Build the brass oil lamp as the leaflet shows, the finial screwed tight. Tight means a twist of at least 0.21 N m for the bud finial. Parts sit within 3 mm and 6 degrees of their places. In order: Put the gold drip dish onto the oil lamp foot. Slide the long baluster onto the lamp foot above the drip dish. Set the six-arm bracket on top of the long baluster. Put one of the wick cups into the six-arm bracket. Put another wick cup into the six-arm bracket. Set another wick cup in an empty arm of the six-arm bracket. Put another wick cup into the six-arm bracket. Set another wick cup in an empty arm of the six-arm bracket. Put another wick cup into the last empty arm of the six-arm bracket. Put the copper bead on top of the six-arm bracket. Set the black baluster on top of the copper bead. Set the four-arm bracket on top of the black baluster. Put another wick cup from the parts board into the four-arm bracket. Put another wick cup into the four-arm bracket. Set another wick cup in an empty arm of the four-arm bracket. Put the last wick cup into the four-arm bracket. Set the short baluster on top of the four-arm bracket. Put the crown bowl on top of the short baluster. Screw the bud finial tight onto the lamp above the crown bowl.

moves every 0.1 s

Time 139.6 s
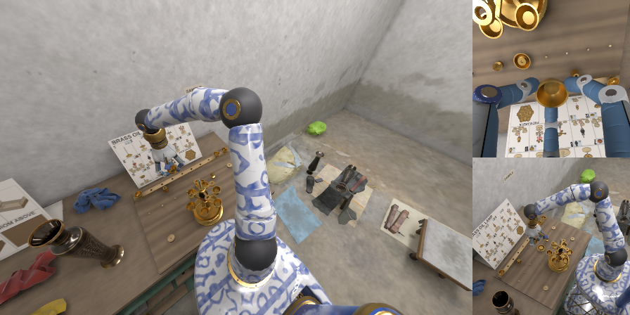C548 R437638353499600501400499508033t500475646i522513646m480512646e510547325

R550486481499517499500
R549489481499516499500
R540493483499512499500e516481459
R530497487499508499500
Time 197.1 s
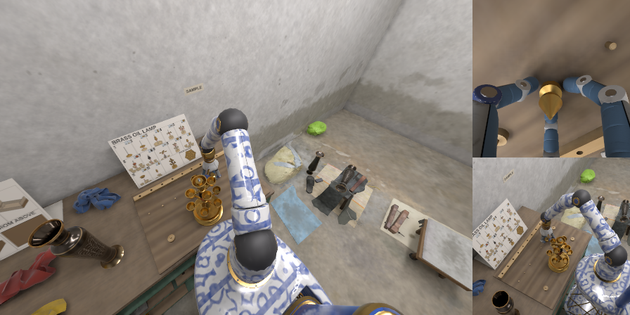C548 R469699387501600499418501557036t500474647i522513646m477513647e502574347

hold
Rt500503500i499499501m502499500
Rt500508500i494496501m507496500
Rt500502499i498499499m502499499
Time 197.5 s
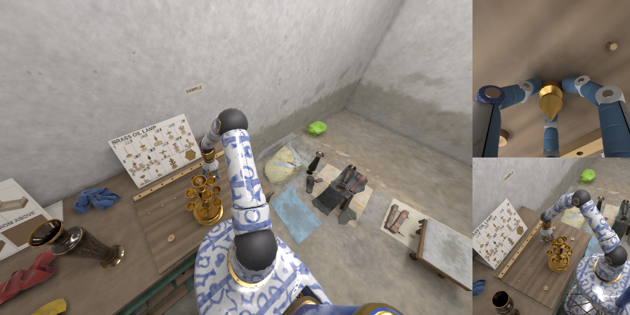C548 R469699387501600499418501557031t500477647i521512647m479512647e502574347

Rt500507497i490495496m510494496
Rt500500501i496498500m503498500
Rt500498501i501501501m499501501
Rt500505498i494496497m506497497
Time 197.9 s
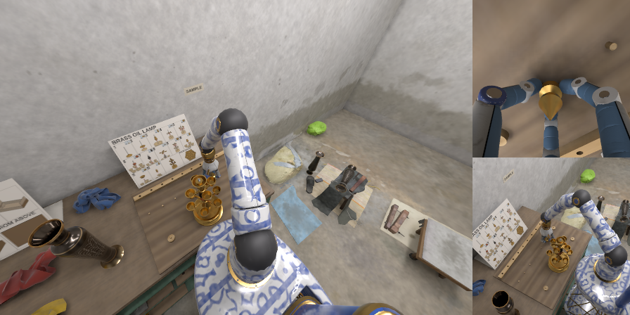C548 R469699387501600499418501557026t500478647i517510647m482510646e502574347

Rt500512494i485491491m515492491
Rt500516492i481489488m520489488
Rm518490490
Ri483490490
hold
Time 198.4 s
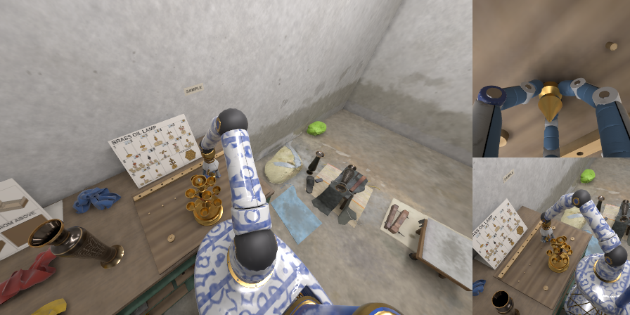C548 R469699387501600499418501557020t500481645i515509645m485509645e502574347

hold
R500493500
R500486500
R500481500
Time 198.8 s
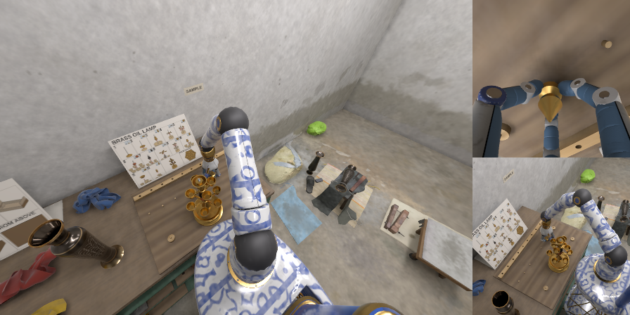C548 R469695388500600499418501557020t500481645i515509645m485509645e502572346

R500476499500498500500
R499468494500492500500e512480489
R499460489500485500500e515474484
R500455482500479500500
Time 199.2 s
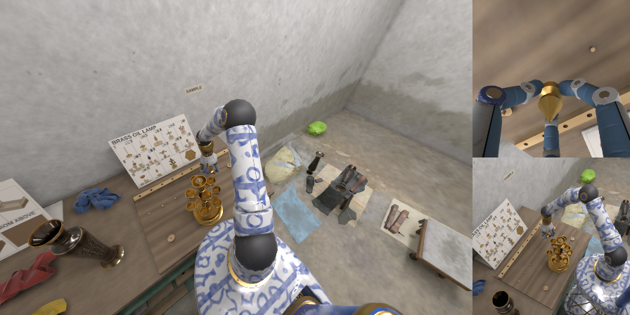C548 R469681384500600500410500543020t500481645i515509645m485509645e507563341

R500453477499475500500
R503451479499471500500
R506449484499469500500
R507448489499468500500
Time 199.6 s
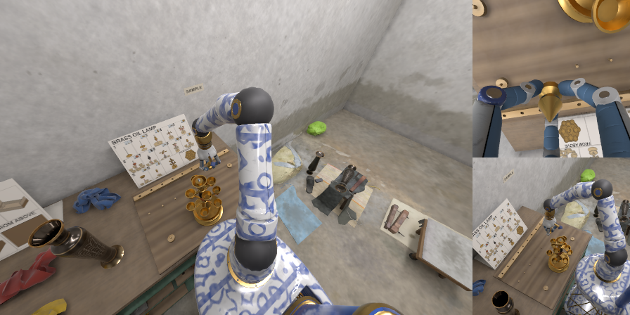C548 R470659376500600500400500501020t500481645i515509645m485509645e514550329

R507448490499467500500
R505451484499466499500
R503455475499466499500
R499459466499467500500
